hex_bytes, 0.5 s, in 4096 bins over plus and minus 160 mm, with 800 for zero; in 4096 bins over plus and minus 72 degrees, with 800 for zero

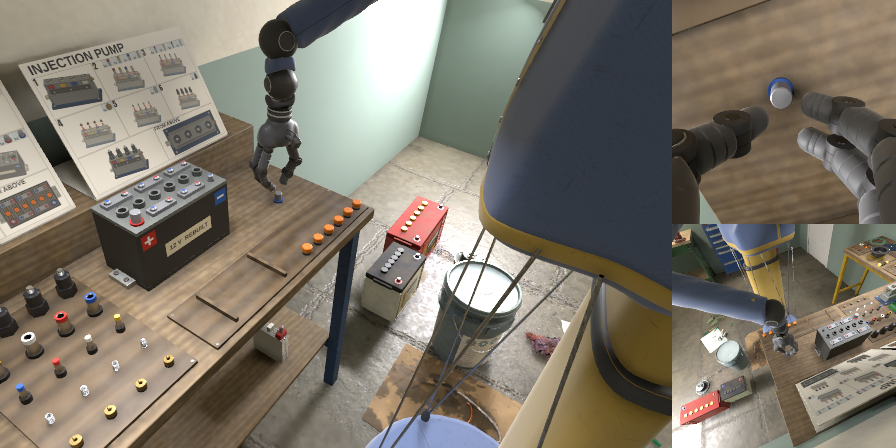R -100 681 1067, -3 100 -3, -80 -4 -60, 23, tips 0 -23 177, 15 22 178, -15 22 178. Base. Camera 1565, 5 61 79, 100 -9 0

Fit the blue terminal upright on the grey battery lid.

87E7BE97181480180DD8C800800800800800800800800800800800800
